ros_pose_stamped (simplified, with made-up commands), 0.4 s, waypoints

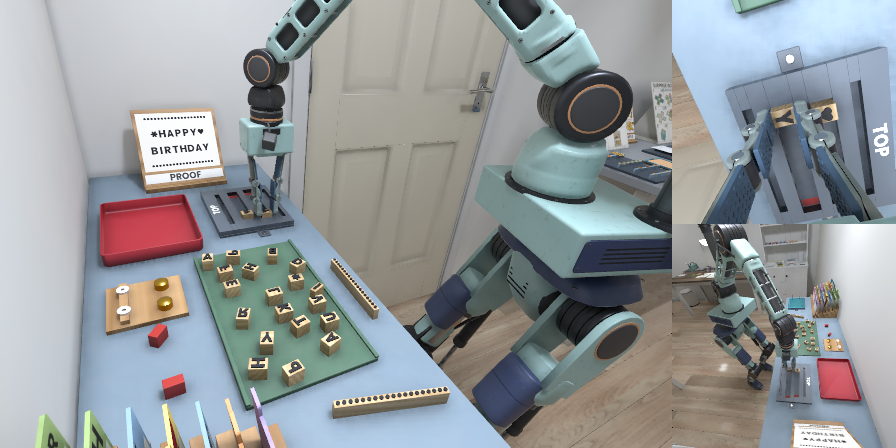R 521 -216 44, 0 1 -100, 96 29 1, 23. Base. Camera 546 547 427, -21 -85 -48, -98 19 9
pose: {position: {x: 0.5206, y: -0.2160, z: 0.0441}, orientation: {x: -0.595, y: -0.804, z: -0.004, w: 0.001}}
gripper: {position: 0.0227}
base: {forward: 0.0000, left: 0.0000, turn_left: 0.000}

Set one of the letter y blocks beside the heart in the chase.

pose: {position: {x: 0.5206, y: -0.2159, z: 0.0411}, orientation: {x: -0.595, y: -0.804, z: -0.002, w: 0.001}}
gripper: {position: 0.0329}
base: {forward: 0.0000, left: 0.0002, turn_left: 0.000}
